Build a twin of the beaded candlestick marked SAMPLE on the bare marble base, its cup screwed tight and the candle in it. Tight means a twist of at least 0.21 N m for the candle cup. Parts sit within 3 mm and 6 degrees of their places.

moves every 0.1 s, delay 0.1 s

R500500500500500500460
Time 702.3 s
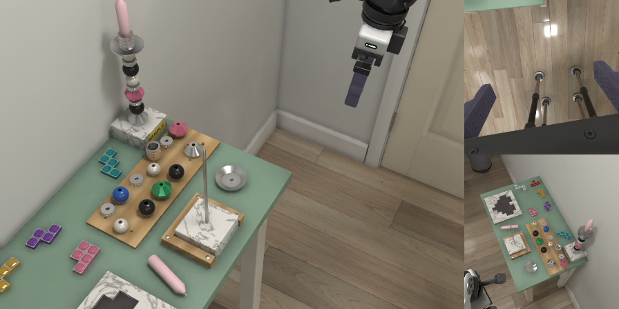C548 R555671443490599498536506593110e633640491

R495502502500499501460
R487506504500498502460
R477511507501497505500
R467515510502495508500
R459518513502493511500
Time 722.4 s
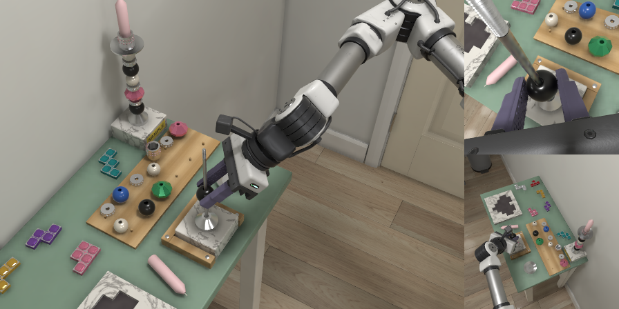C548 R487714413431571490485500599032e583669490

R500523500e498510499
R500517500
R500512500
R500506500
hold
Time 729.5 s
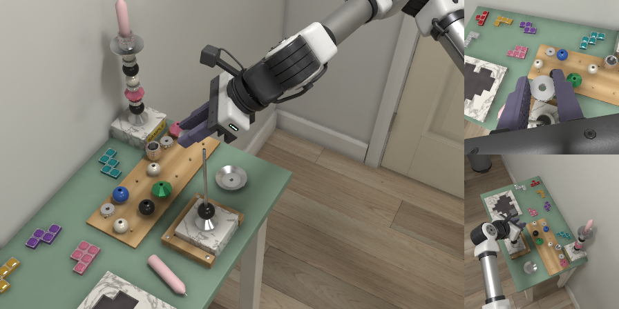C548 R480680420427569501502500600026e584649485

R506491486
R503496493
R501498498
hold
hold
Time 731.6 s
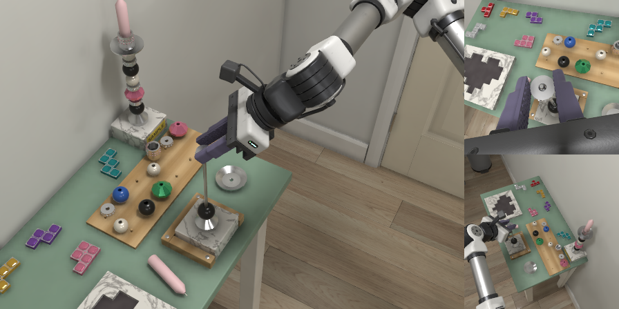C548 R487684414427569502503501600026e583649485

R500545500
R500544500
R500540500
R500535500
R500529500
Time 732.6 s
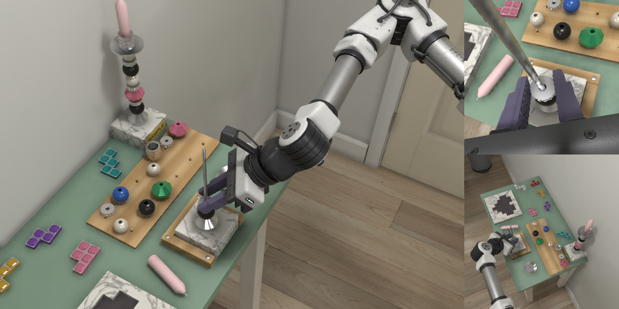C548 R486718414427569502503501600026e579667487

hold
hold
R500501500500500500526
hold
hold
hold
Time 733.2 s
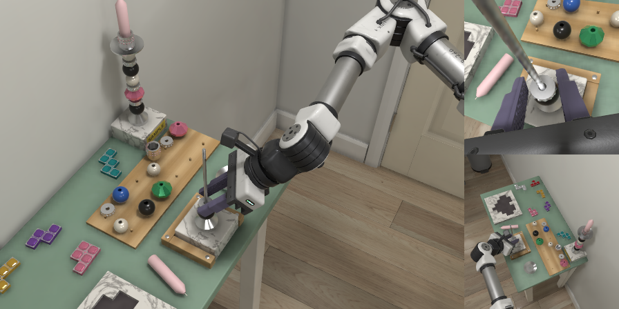C548 R486718414427568502503500600040e579668487

hold
hold
R504497501
R512492500
R518488502
R520486505500501500500
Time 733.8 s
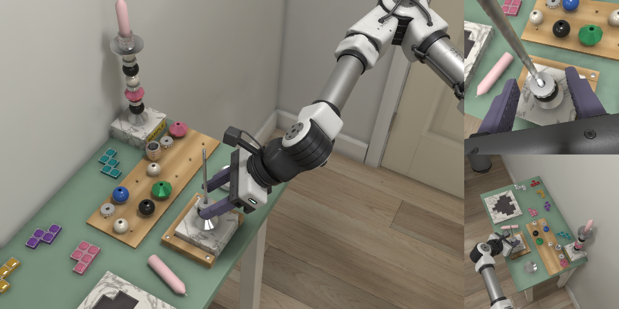C548 R489717414427569502503501600052e580667488

R517487514
R513490526500501499500e530492512
R506495539500502499500e536495514
R499500548e538499513
R491506552500502500500e532505510
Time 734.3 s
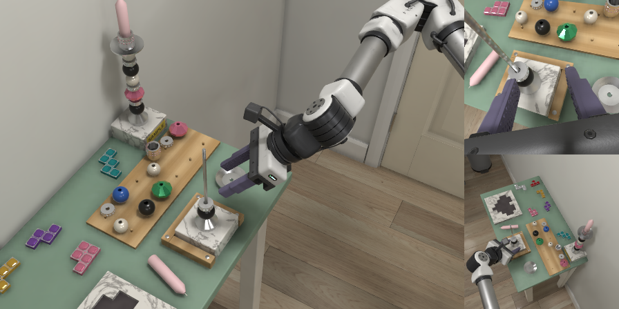C548 R496711424428569503505500600052e593663493

R484509552500503500500e524507508
R479513550500503500500
R476515548500503499500
R474517545501503499500
R472518544501503500500
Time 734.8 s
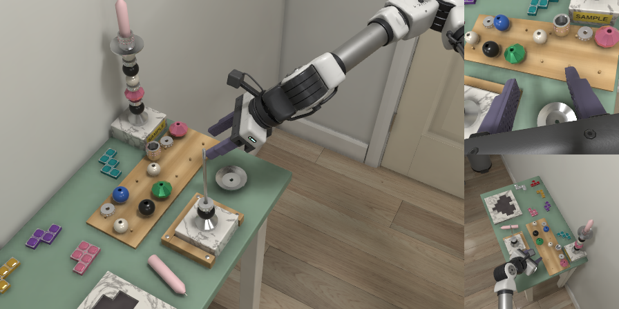C548 R488717451428570506510501600052e604667497

R472518541500503500500e491510499
R473517539e489508498
R477513534500502500500e490507498
R481511528e491507498
R485508522
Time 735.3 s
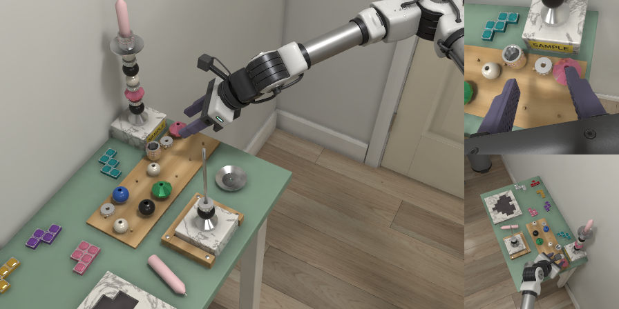C548 R474725472429570510514500599052e600672496

R489506516
R494503510
R498501504
hold
R500500500500501500500
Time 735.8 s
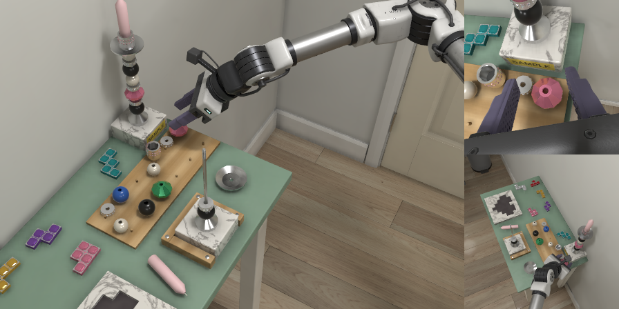C548 R469728479429570510514500599052e597674496

hold
hold
R500505500500498500500
R500511500500497500500
R501517501
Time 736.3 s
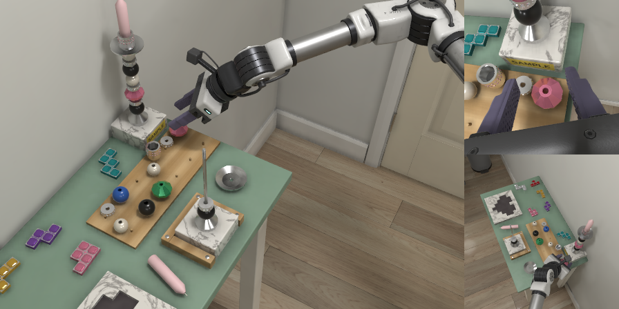C548 R469729479429570510514500599052e597674496

R500519500500498500500
R500517500
R500514500
R500509500
R500505500
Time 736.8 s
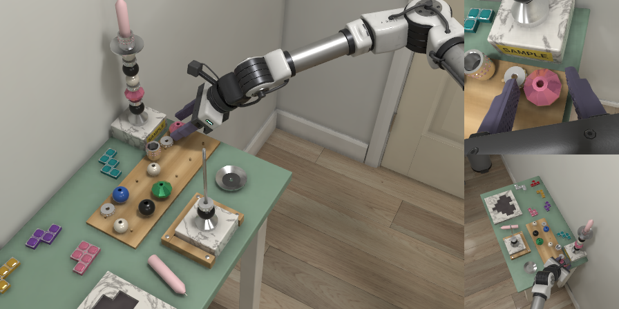C548 R470737480429570508511500599052e597679496

hold
hold
hold
R500500500500500500482
hold
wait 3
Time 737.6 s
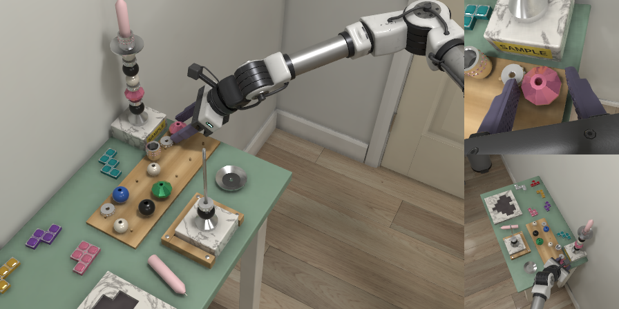C548 R470739480429570508511500599048e597680496

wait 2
R500500500500500500493
R500496500500500500504
R500487500
R500476498500499500500e501482500
R501468494500497500500
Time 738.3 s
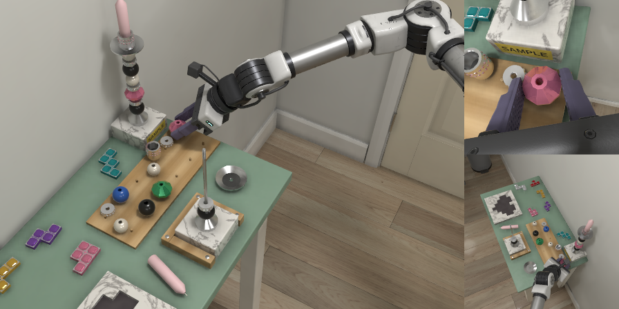C548 R469737479429570508511500599040e597679496

R503463486500495500500
R504461476500493500500
R504460467500491500500
R504461462500490500500
R505463460500489500500
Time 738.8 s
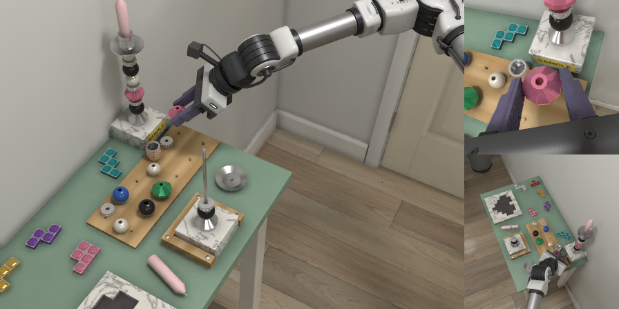C548 R471717470428570501501500600040e599667496

R504464459500488500500
R504465459500488500500
R504466458500488500500
R506466458500488500500
R507467457500488500500
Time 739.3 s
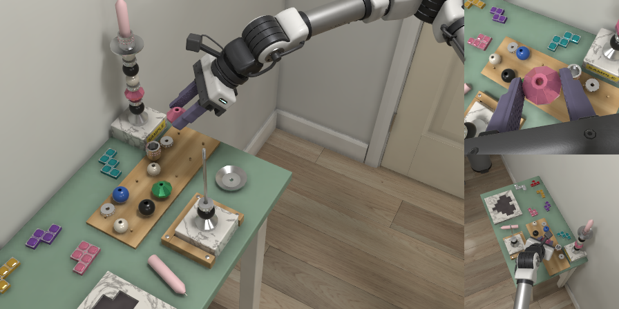C548 R473698449430570486481500598040e597658493

R508469456500488500500
R509471455500489500500
R510474457499490500500
R511478460500491500500
R510483465500493500500
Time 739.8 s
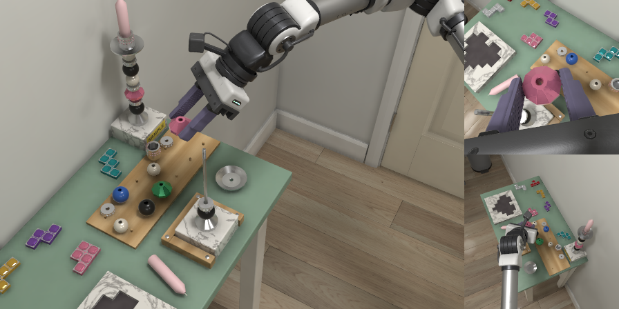C548 R477682426434570472461500592040e592652490

R509486469500495500500
R508489476499497500500
R506493483500497500500
R503496490500498500500
R501498495
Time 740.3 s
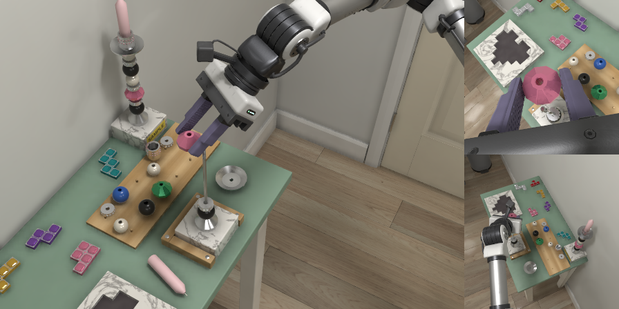C548 R482676411437570467453500588040e588648487

hold
hold
hold
R508501505
R515502509
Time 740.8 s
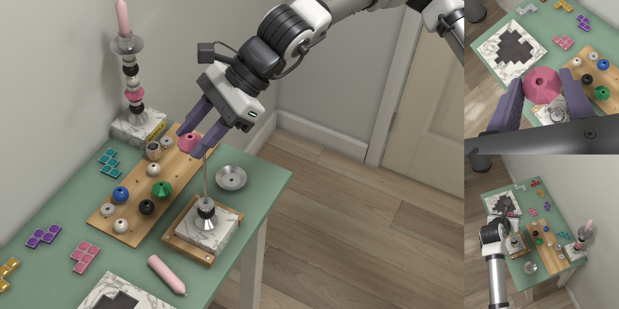C548 R482675410437570466453500588040e588647486

R513503509
R507504505
R503505501
R501506500
R500506500
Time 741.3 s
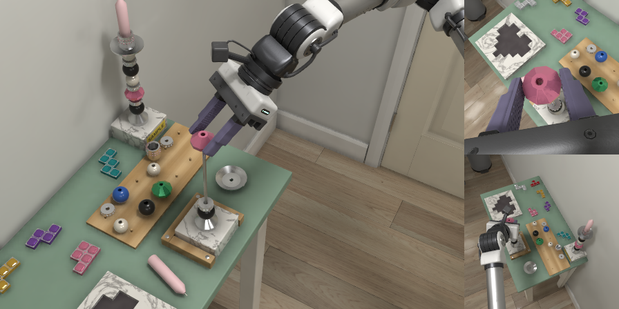C548 R487677413437570466453500588040e593649489

R500506501
R500504501
hold
hold
R500509500
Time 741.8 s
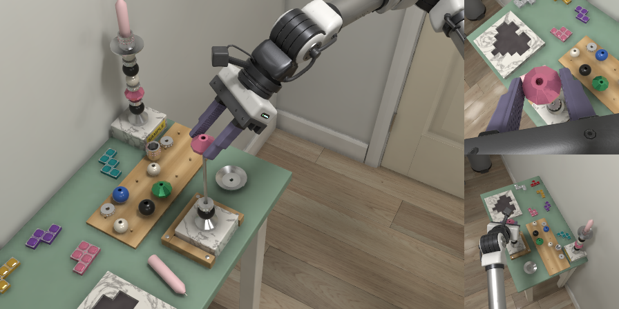C548 R487679413437570466453500588040e593650489

R500519500
R500531500
R500538500
R500542500
R500541500e498513503
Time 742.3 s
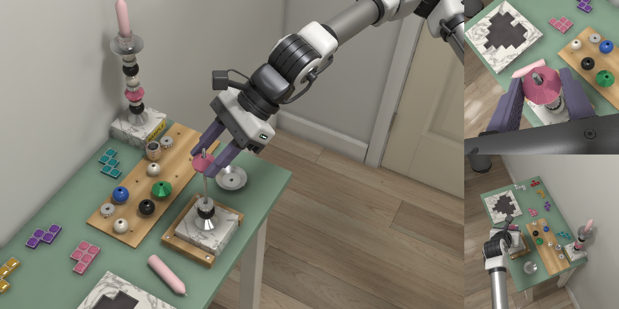C548 R487693413437570466453500588040e593654491

R500538500
R500533500
R500527500
R500522501
R500517500
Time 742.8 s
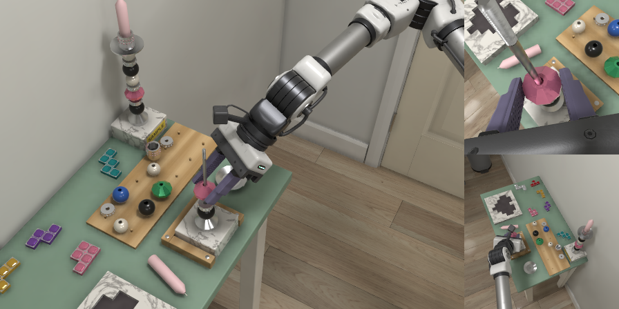C548 R487711413437570466453500588040e591661492

R500513500
R500507500
hold
hold
R500502500500500499510
hold
